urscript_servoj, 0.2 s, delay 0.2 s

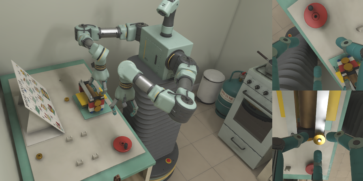R joints 92 18 -86 111 -125 115 82, 412 -21 995, -1 -1 -100, -90 44 0, 40, tips 0 -28 147, 24 13 146, -24 14 147. L joints 98 51 -82 123 -120 123 30, 401 232 1054, 0 0 -100, 100 -1 0, 78, tips 0 47 146, 40 -24 147, -41 -23 147. Torso joints 378. Base. Camera 828 930 1847, -44 -64 -63, -86 50 9
servoj([1.5982, 0.3106, -1.5026, 1.9454, -2.1820, 2.0075, 1.4324]) # right
rq_move(184) # right
set_thumb([0.000, -0.028, 0.147]) # right
set_index([0.024, 0.013, 0.146]) # right
set_middle([-0.024, 0.014, 0.147]) # right
servoj([1.7178, 0.8972, -1.4382, 2.1517, -2.1002, 2.1405, 0.5281]) # left
rq_move(115) # left
set_thumb([0.000, 0.047, 0.146]) # left
set_index([0.040, -0.024, 0.147]) # left
set_middle([-0.041, -0.023, 0.147]) # left
set_torso([0.378])
set_base([0.000, 0.000, 0.0000])

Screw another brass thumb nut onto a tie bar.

servoj([1.6906, 0.4781, -1.5757, 1.7745, -2.0956, 1.9590, 0.9516]) # right
set_index([0.025, 0.014, 0.146]) # right
servoj([1.7175, 0.8979, -1.4383, 2.1514, -2.1002, 2.1401, 0.5272]) # left
rq_move(114) # left
set_index([0.041, -0.024, 0.147]) # left
set_middle([-0.041, -0.024, 0.147]) # left
set_base([0.000, 0.000, -0.0003])
